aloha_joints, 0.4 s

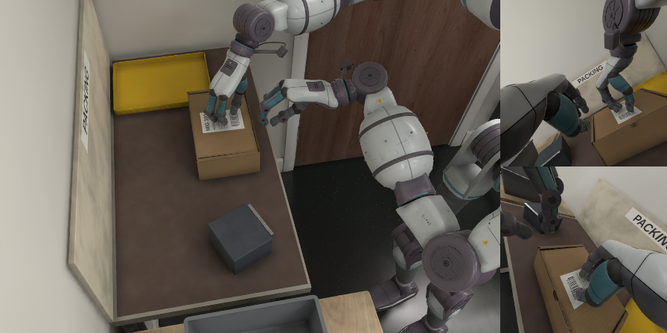R joints -11 54 13 111 68 -54 -19, 504 -486 905, 8 3 -100, 90 42 8, 26, tips 22 35 153, 30 82 155, 6 82 155. L joints 41 -3 -88 105 -40 -87 73, 437 -364 979, 60 -18 -78, -75 20 -63, 14, tips 21 -41 153, 30 -75 154, 6 -75 154. Torso joints 565. Base. Camera 835 374 1888, -25 -55 -80, -91 42 0
[0.708, -0.056, -1.529, 1.840, -0.700, -1.520, 1.271, 0.12, 0.021, -0.041, 0.153, 0.030, -0.075, 0.154, 0.006, -0.075, 0.154, -0.190, 0.940, 0.232, 1.934, 1.182, -0.947, -0.337, 0.22, 0.022, 0.035, 0.153, 0.030, 0.082, 0.155, 0.006, 0.082, 0.155, 0.565, 0.000, 0.000, 0.000]

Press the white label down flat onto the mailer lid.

[0.710, -0.057, -1.528, 1.839, -0.700, -1.520, 1.269, 0.14, 0.021, -0.039, 0.153, 0.030, -0.077, 0.154, 0.006, -0.077, 0.154, -0.197, 0.937, 0.238, 1.934, 1.183, -0.940, -0.344, 0.26, 0.021, 0.031, 0.154, 0.030, 0.084, 0.155, 0.006, 0.084, 0.155, 0.564, 0.000, 0.000, 0.000]
